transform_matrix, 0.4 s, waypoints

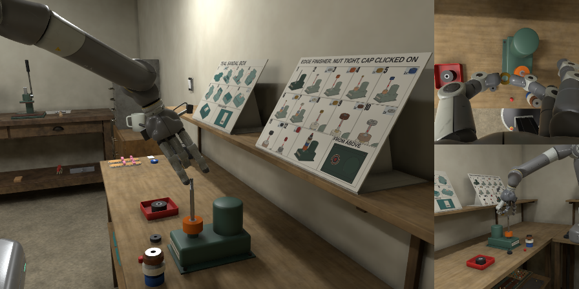R 586 241 260, 43 -6 -90, -8 -100 2, 14, tips 0 -22 159, 30 102 173, 0 15 160, -30 100 173. Camera 264 -660 543, 42 88 -23, 90 -43 0
matrix: 0.897 -0.081 0.434 0.586 -0.062 -0.996 -0.058 0.241 0.437 0.025 -0.899 0.260; gripper: 0.014; thumb: 0.000 -0.022 0.159; index: 0.030 0.102 0.173; middle: 0.000 0.015 0.160; ring: -0.030 0.100 0.173

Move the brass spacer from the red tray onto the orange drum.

matrix: 0.895 -0.081 0.440 0.585 -0.058 -0.996 -0.067 0.174 0.443 0.034 -0.896 0.259; gripper: 0.001; thumb: 0.000 -0.018 0.157; index: 0.030 0.101 0.174; middle: 0.000 0.010 0.157; ring: -0.030 0.101 0.173
